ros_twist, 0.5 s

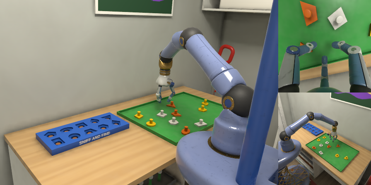R 595 -244 73, -1 -1 -100, 78 63 -1, 46, tips 0 -31 147, 26 15 147, -26 15 146. Base. Camera -253 763 553, 68 -66 -32, -68 -73 5

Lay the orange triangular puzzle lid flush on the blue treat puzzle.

twist: {linear: {x: 0.003, y: -0.161, z: -0.014}, angular: {x: 0.00, y: 0.00, z: 0.04}}
gripper: {position: 0.046}
thumb: {thumb_x: 0.000, thumb_y: 0.000, thumb_z: 0.000}
index: {index_x: 0.000, index_y: 0.000, index_z: 0.000}
middle: {middle_x: 0.000, middle_y: 0.000, middle_z: 0.000}
cmd_vel: {linear: {x: 0.000, y: 0.000}, angular: {z: 0.000}}
